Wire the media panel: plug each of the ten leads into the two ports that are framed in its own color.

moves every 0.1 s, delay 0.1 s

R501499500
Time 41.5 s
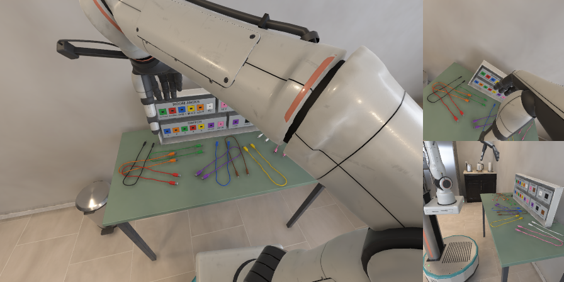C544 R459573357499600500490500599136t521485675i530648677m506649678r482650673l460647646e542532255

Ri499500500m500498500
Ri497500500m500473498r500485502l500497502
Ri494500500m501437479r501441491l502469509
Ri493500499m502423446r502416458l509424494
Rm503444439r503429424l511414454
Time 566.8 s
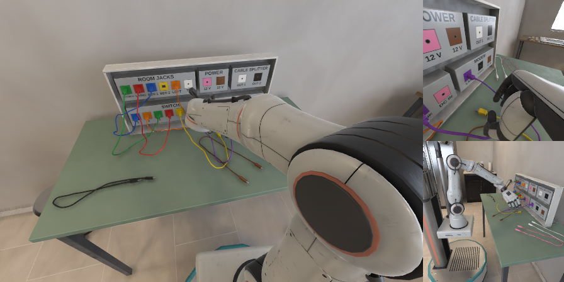C544 R508628400480587546592500539013t524543655i524591657m509562606r486557594l470556585e532532269

R499522517
R499524517
R500524512
R501522505
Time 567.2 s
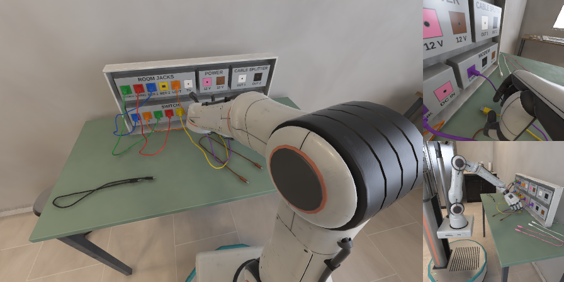C544 R507638407481587546592500539013t524543655i524591657m509562606r486557594l470556585e528534279

R501519500
R501516499i500499500
R501508499
R501503499
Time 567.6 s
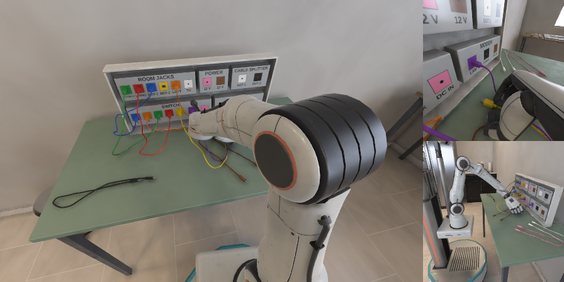C544 R507646408481587546592500539013t524543654i525591657m509562606r486557594l470556585e526535282

Ri500499500
hold
R501500500
R501499501i500499500
R501498503
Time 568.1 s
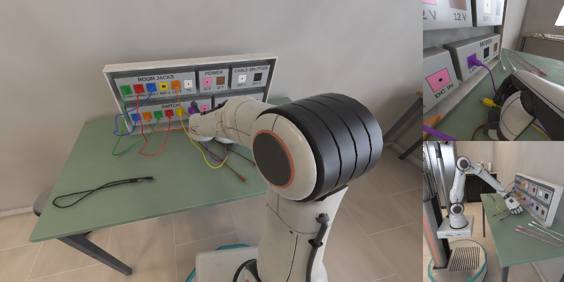C544 R507646408481587546592500539013t524542654i525590657m509562606r486557594l470556585e526535283

R501498506
R501498507
R501500505
R501502502
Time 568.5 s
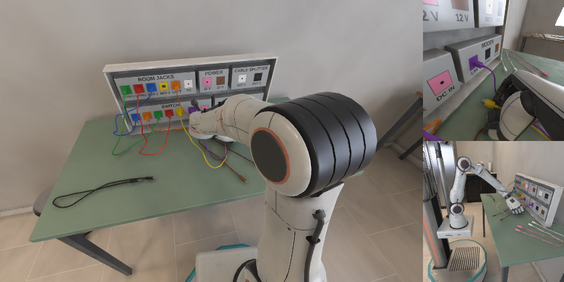C544 R507645410481587546592500539012t524542655i525590657m509562606r486557594l470556585e526535284

hold
hold
Rt500502500i500497500
Rt500505500i500495500
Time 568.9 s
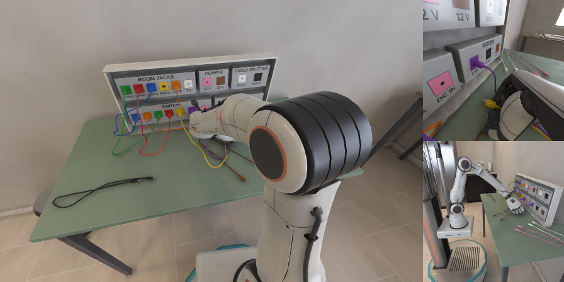C544 R507646411481587546592500539012t524543654i525590656m509562606r486557594l470556585e526535285

hold
Ri501495500
Rt500502500i501495500
Rt500502500i501495500
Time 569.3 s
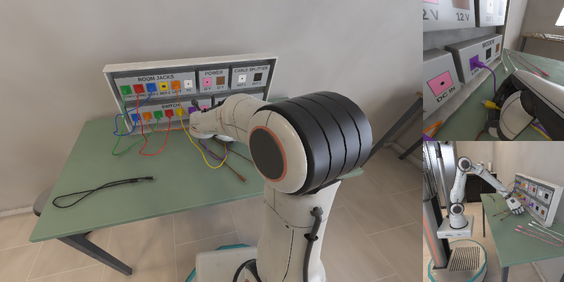C544 R507646411481587546592500539005t525547654i525585657m509562606r486557594l470556585e526535285

Rt499503500i500495500
Rt500499500i500499500
Rt501510496i502490495m500500498r500500498l501500498
Rt502520490i504480488m500499495r500500496l501500496
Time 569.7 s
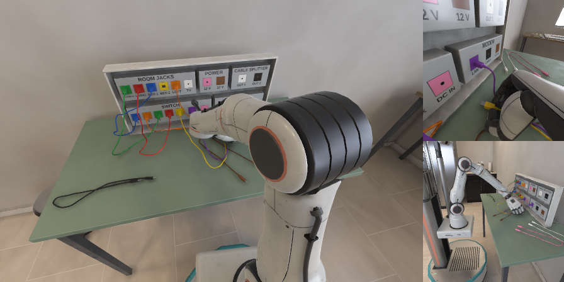C544 R507646411481587546592500539003t525548655i526582657m509562606r486557594l470556585e526535285

Rt502524488i504477486r500500496
Rt502519491i503481489m500500495r500500496l501501496
Rt502515494i503485492m500500495r500500496l501501496
R501497500t502512495i501487493r500500496
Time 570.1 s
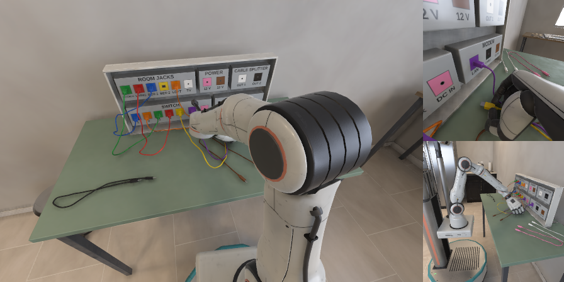C544 R507646411481587546592500539000t524550654i529580657m509562599r486557589l470557580e526535285

R501494500m500500496r500501496l500501497
R500489500m500500496r500501496l500501497
R500486499m500500496r500501496l500501497
R501481499m500500496r499501496l500501497
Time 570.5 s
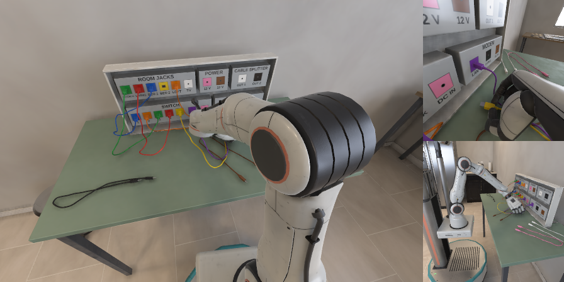C544 R507643411480587546592500539000t524550654i527580657m509562594r486558584l470558576e526535283

R501478500m500501496l500501497
R500476500
R501477499m500502498r500502499l500501499
R501479499
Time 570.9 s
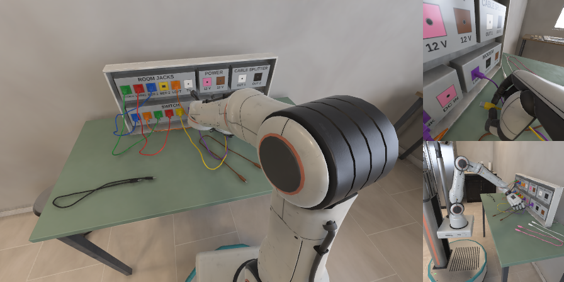C544 R507634410481587546592500539000t524550654i527580657m509563590r486558581l469559573e528534278

R501485500
R500492500r499502499
hold
hold
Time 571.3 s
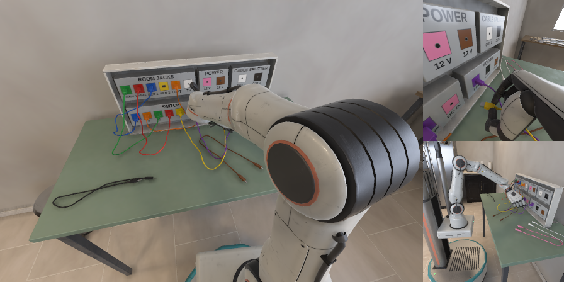C544 R507628411481587546592500539001t524550654i527580657m509564589r486561580l469560572e529533277

hold
hold
R502489491
R502478482500501500500
R503470476500502500500t502514494i502486492
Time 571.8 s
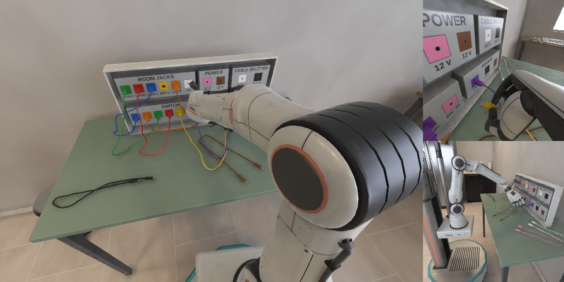C544 R508625408481587546592500539001t524550654i527580657m509564589r485561580l469560572e530533275

R503469475500503500500t502517493i502483491
R503467474t502520491i503481489
R501467474499502500500t503522489i505478487
R496469475499503500500t504525487i506476484
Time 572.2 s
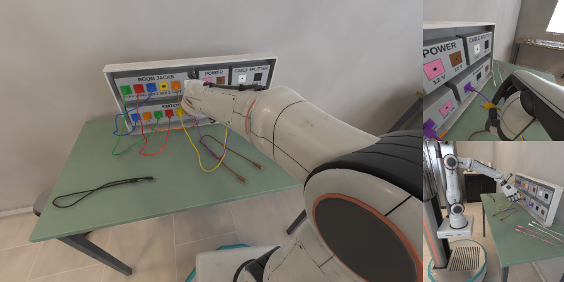C544 R509610396482586548594500535001t524550654i526580657m509564589r485561580l469560572e536532260

R489469476499503500500t505527485i506473482
R480473480499503500500
R472477484500503500500t504527485
R467481487499503500500
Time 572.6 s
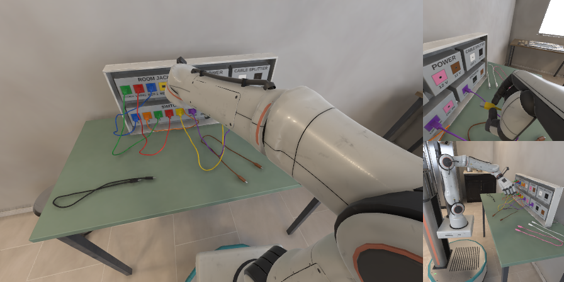C544 R501598387485586549595499531001t524550654i526580657m509564589r485561580l469560572e539532257

R464481488499503500500
R464482488499503500500
R464483489500503501500
R463483492500503501500
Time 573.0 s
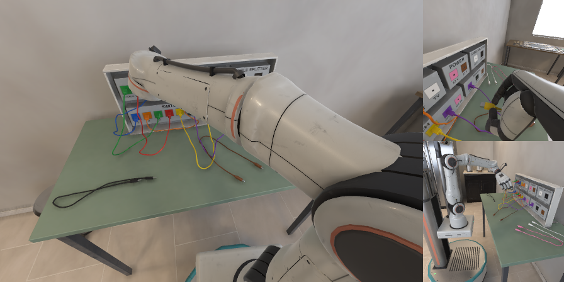C544 R486590382488586549597499526001t523550654i526580657m509564589r485561580l469560572e534532263

R462486497500503500500
R462491507499503500500
R463496517499503501500
R466500524500503501500
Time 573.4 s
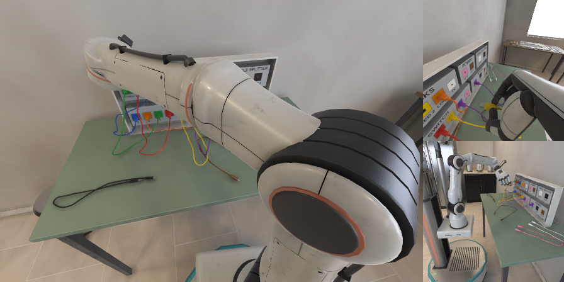C544 R469586384491587549598499520001t523550654i526580657m509564589r485561580l469560572e522534274

R469503526501503500500
R473503524501502500500
R477502521500502501500
R482500517501502501500
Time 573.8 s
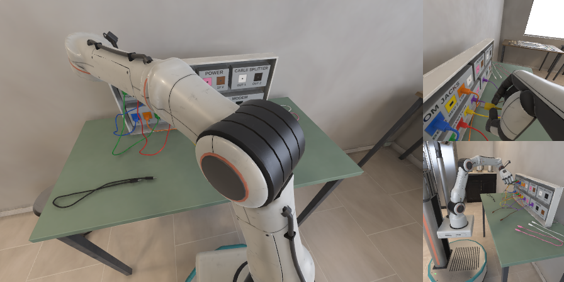C544 R458587393493587549599499516001t523550654i526580657m509564589r485561580l469560572e511538283

R487501513
R493500507
hold
R501498499t505525486i505475483
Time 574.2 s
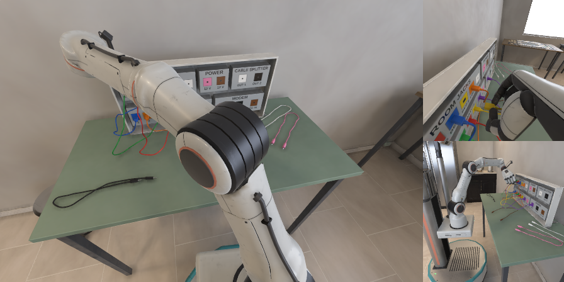C544 R453588398494587550599499515001t523550654i526580657m509564589r485561580l469560572e503543289

Rt505521489i505478486m500501498r500501498l500500499
Rt504517492i503482489m500501497r500501497l500501498
R501499501t504513494i503486492r500502497
R499498509498501500500t503512495m501500500r500501499
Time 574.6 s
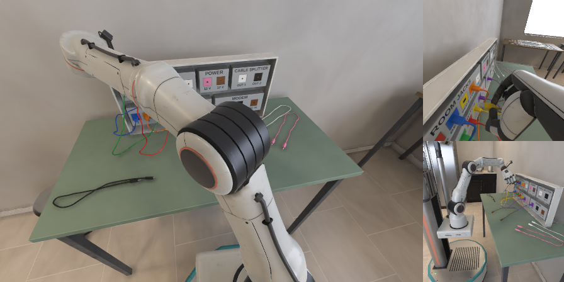C544 R453588398493586550599499515001t524550654i530580657m509565587r486562578l468561571e504543289

R497497518495503500500m500500502r500500501l501499501
R496498521495503500500t502514494i500486492m500499502
R497499520496502500500t503517492i502483490
R498498515t504520490i503481488r500500501
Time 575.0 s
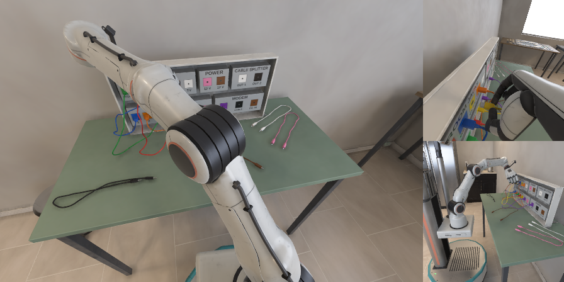C544 R452588405495589545599500511001t524550654i527580657m509564588r486562578l468560571e498549297

R499499510t504522489i502478486m500500501
R500499505t504524487i500476484
hold
Rt504520490i504480488m500501498r499501498l500500499
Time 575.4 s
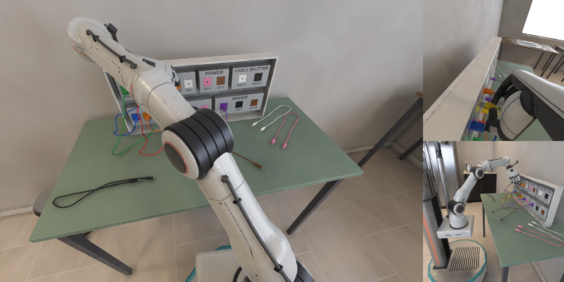C544 R451588410496590544599500511001t524550654i527580657m509564589r486562579l469560572e494554303

Rt503516492i502484490m500501497l500501499
Rt503513494i502487492m500500498
Rm500500501l501500501
Rm500499502r500500501l501499501
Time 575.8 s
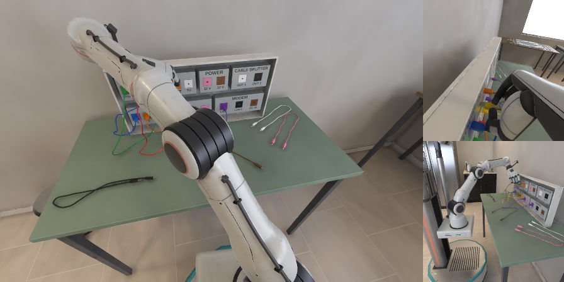C544 R451588410495590544599500511001t524550655i526580657m509565587r485562578l468561570e494554302

R500499500
hold
R500499501
R500498501
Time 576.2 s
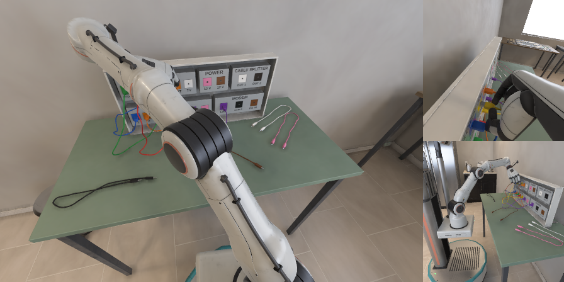C544 R450588410495590544599500511001t524550655i526580657m509564588r485562579l468560571e493555303

R501499501
hold
Ri503486492r500499500l501500501
hold
